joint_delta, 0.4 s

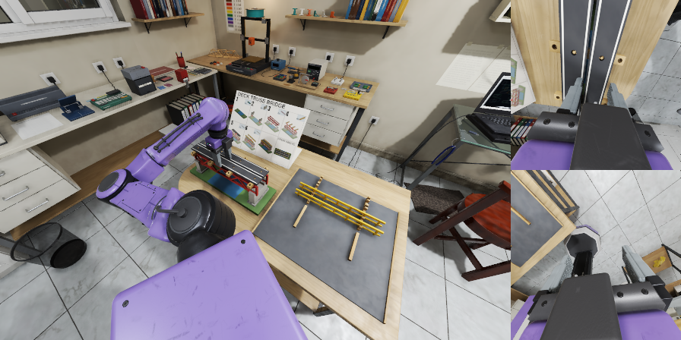R joints 162 56 44 115 90 115 -172, 397 -256 342, 0 0 -100, -1 -100 0, 94. L joints 112 134 86 121 -44 -139 -23, 209 578 173, 0 0 -100, -89 -45 0, 48. Torso joints 733. Head 62 47. Camera 87 71 649, 32 60 -73, 88 -47 0

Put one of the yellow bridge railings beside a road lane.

R499500500499500500499500 L459447528528534522570500 E499500
